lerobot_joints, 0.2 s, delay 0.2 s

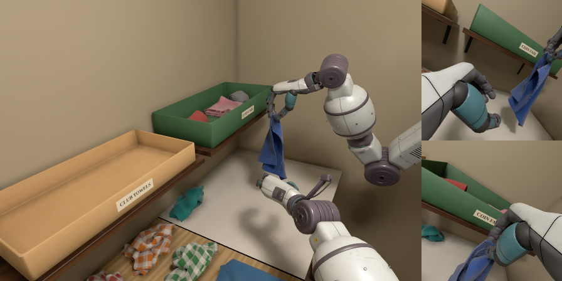R joints 35 13 -19 133 -2 -105 25, 610 -126 1177, 32 -3 -95, 94 -8 32, 3, tips 22 48 152, 30 71 154, 6 72 153. L joints 1 38 -25 130 18 -30 78, 505 40 1000, 27 -85 -46, -96 -21 -17, 37, tips 21 -30 153, 30 -86 155, 6 -87 154. Torso joints 569. Base. Camera 200 773 1518, 57 -71 -41, -79 -61 -5
{"right_j1.pos": 34.8, "right_j2.pos": 12.6, "right_j3.pos": -19.5, "right_j4.pos": 133.0, "right_j5.pos": -2.2, "right_j6.pos": -104.8, "right_j7.pos": 25.4, "right_grip.pos": 3, "right_thumb_x.pos": 21.8, "right_thumb_y.pos": 47.9, "right_thumb_z.pos": 151.7, "right_index_x.pos": 29.9, "right_index_y.pos": 71.4, "right_index_z.pos": 153.6, "right_middle_x.pos": 6.0, "right_middle_y.pos": 71.8, "right_middle_z.pos": 153.5, "left_j1.pos": 1.2, "left_j2.pos": 37.6, "left_j3.pos": -25.2, "left_j4.pos": 129.6, "left_j5.pos": 17.8, "left_j6.pos": -29.9, "left_j7.pos": 78.2, "left_grip.pos": 31, "left_thumb_x.pos": 21.0, "left_thumb_y.pos": -29.6, "left_thumb_z.pos": 153.3, "left_index_x.pos": 29.9, "left_index_y.pos": -86.1, "left_index_z.pos": 154.6, "left_middle_x.pos": 5.8, "left_middle_y.pos": -86.9, "left_middle_z.pos": 154.5, "t1.pos": 568.7, "forward.pos": 0.0, "left.pos": 0.0, "turn_left.pos": 0.0}

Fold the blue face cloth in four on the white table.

{"right_j1.pos": 36.3, "right_j2.pos": 11.9, "right_j3.pos": -23.1, "right_j4.pos": 131.9, "right_j5.pos": -8.9, "right_j6.pos": -107.1, "right_j7.pos": 29.6, "right_grip.pos": 0, "right_thumb_x.pos": 22.2, "right_thumb_y.pos": 53.8, "right_thumb_z.pos": 149.5, "right_index_x.pos": 29.6, "right_index_y.pos": 67.0, "right_index_z.pos": 152.4, "right_middle_x.pos": 6.1, "right_middle_y.pos": 70.5, "right_middle_z.pos": 152.6, "left_j1.pos": -1.0, "left_j2.pos": 24.3, "left_j3.pos": -22.7, "left_j4.pos": 128.1, "left_j5.pos": 8.6, "left_j6.pos": -33.5, "left_j7.pos": 81.1, "left_grip.pos": 27, "left_thumb_x.pos": 21.4, "left_thumb_y.pos": -32.1, "left_thumb_z.pos": 153.3, "left_index_x.pos": 29.9, "left_index_y.pos": -84.6, "left_index_z.pos": 154.6, "left_middle_x.pos": 5.8, "left_middle_y.pos": -86.3, "left_middle_z.pos": 154.5, "t1.pos": 568.9, "forward.pos": 0.1, "left.pos": 0.0, "turn_left.pos": 0.0}
